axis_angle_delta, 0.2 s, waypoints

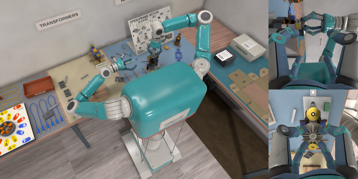R 388 -178 167, 0 0 -100, -75 66 0, 35, tips 0 -26 121, 23 0 120, 0 23 120, -23 0 120. L 371 5 204, 8 -100 -1, 70 5 71, 76, tips 0 44 123, 45 0 123, 0 -45 123, -45 0 123. Base. Camera -368 390 1128, 47 -26 -84, -46 -89 1

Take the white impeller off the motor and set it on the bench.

right position: 0.0 -0.1 -0.7; gripper: 5.1; thumb: 0.0 -0.7 0.2; index: 1.0 0.0 0.3; middle: 0.0 0.9 0.3; ring: -0.9 0.0 0.3
left position: 0.0 0.0 0.0; gripper: 7.6; thumb: 0.0 0.1 0.0; index: 0.0 0.0 0.0; middle: 0.0 0.0 0.0; ring: 0.0 0.0 0.0
base: 0.0 0.0 0.0
